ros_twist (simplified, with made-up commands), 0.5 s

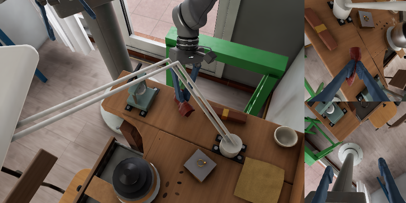R 327 -94 241, 0 0 -100, 20 -98 0, 124. L 610 148 62, 49 -31 -82, 1 -93 36, 2. Camera 952 -9 731, -48 8 -87, 36 93 -11

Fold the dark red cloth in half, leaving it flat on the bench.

right_twist: {linear: {x: 0.000, y: 0.000, z: 0.000}, angular: {x: 0.00, y: 0.00, z: 0.00}}
right_gripper: {position: 0.124}
left_twist: {linear: {x: 0.022, y: -0.069, z: 0.020}, angular: {x: -0.44, y: -0.02, z: 0.00}}
left_gripper: {position: 0.001}
